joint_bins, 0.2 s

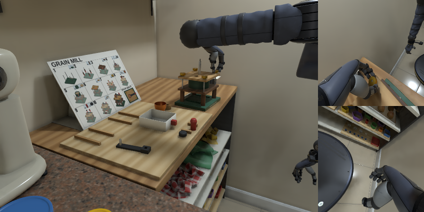R joints -24 12 -7 49 26 -10 -13, 96 -290 488, -37 0 -93, 93 0 -37, 60, tips 15 9 125, 21 84 126, 4 85 125, -12 85 122, -28 87 109. L joints 83 24 -86 84 106 -62 -40, 529 -13 1069, 0 1 -100, 7 100 1, 24, tips 18 -28 124, 23 -67 125, 6 -66 125, -10 -43 56, -22 -42 51. Torso joints 800. Camera -155 956 1308, 71 -61 -35, -65 -76 -1

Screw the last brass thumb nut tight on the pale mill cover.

128 127 129 128 127 128 128 160 128 128 128 128 128 128 128 128 128 128 128 128 128 128 128 141 139 108 158 86 159 220 65 128 129 128 128 128 128 128 128 128 128 128 128 128 128 128 128
